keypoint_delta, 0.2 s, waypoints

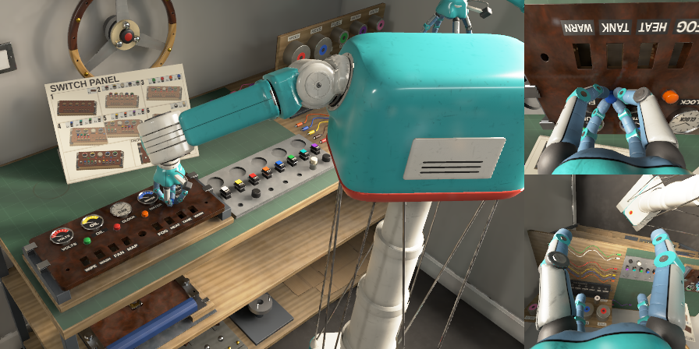R 536 637 1439, 0 100 0, -100 0 -9, 126, tips 0 -73 123, 72 0 123, 0 72 123, -72 0 123. L -192 1030 1179, 1 100 0, -9 0 -100, 11, tips 0 13 123, 14 0 123, 0 -12 123, -11 0 123. Base. Camera 1111, 4 62 79, 100 -6 0

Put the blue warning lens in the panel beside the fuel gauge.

R501501500 L501499500498500496498500505t500502500i502500500m500498500r498500500 B499500501
